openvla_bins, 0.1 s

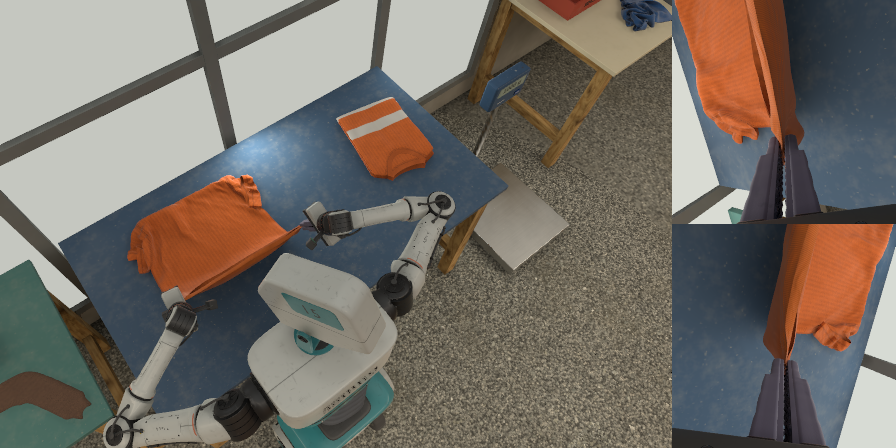R -97 3 1648, -42 2 91, -54 -81 -23, 3. L -467 229 1540, -31 -5 95, 39 90 18, 4. Base. Camera 1684, 3 -49 -87

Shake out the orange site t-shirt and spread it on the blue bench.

129 131 129 126 130 127 1 129 131 129 126 129 127 8 128 128 128
